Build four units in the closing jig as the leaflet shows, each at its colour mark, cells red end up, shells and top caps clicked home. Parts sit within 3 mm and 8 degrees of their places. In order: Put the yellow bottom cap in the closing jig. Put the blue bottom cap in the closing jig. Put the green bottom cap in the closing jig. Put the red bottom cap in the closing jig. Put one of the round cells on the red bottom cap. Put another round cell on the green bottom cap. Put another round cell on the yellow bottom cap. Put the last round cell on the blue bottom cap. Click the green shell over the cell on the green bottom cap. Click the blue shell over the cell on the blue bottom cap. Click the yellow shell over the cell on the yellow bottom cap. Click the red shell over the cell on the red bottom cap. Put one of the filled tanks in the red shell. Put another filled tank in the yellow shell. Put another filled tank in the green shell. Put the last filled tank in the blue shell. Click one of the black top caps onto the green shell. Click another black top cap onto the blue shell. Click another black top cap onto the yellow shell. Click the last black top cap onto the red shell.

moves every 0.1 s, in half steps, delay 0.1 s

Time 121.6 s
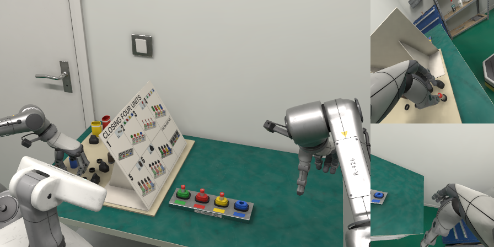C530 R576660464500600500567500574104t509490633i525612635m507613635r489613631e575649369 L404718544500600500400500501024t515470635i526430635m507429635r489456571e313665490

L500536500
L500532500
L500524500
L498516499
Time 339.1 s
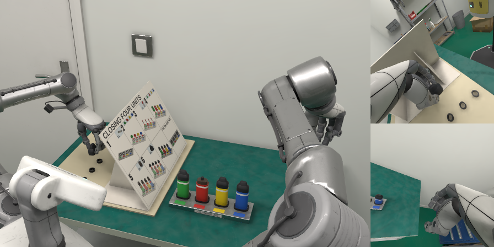C530 R576637465500600500567500574039t514523634i525578635m506578635r489543572e544603358 L419702564501600500410501543021t516468634i525428635m506432635r489456564e337650515

L509398527500474500500t502474491r500499498
L516402527500474500500t502474491e524480511
L526402526502472501500t502474491r500499499
L537404524502468501500t502474491r499498499
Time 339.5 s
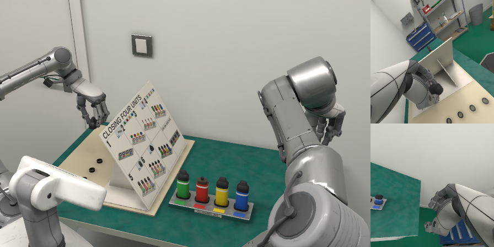C530 R576637464500600500567500574039t514523634i525578635m506578635r489543572e544603358 L421680570501600500403501526021t516468634i526429635m507432635r489455561e341647517

L551414521500466500500t502474491
L570430514500466500500t502474491
L586446508502466501500t502474491
L597468498503466499500t502474491
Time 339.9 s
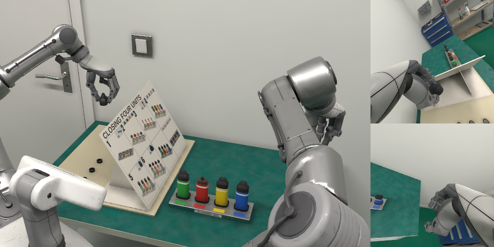C530 R576637464500600500567500574039t514523634i525578635m506578635r489543572e544603358 L432661575500600499400500501021t516468634i526429635m507432635r488453560e350642521

L600488489503464499500t502474491e545482515
L600504482503464499500t502474491e542482513
L599514476503464499500t502474491
L595526471501466498500t502474491
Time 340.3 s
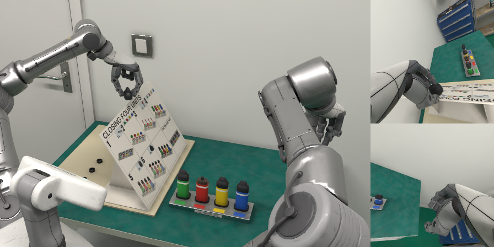C530 R576637464500600500567500574039t514523634i525578635m506578635r489543572e544603358 L453658574500600499403500474021t516468634i526429635m507432635r488453560e360638525

L591534466501466498500t502474491
L588540460501464498500t502474491
L587544454503464499500t502474491e555490512
L581548448503466499500t502474491e557488511
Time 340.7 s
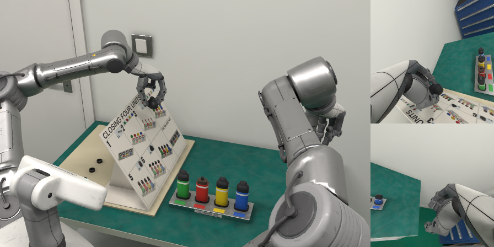C530 R576637464500600500567500574039t514523634i525578635m506578635r489543572e544603358 L473664568500600499414500449021t516468634i526429635m507432635r488453560e370636528

L576550442501466498500t502474491e562492511
L571554439501466498500t502474491e568496513
L566556438500468500500t502474491e574496510
L563556436500468500500t502474491
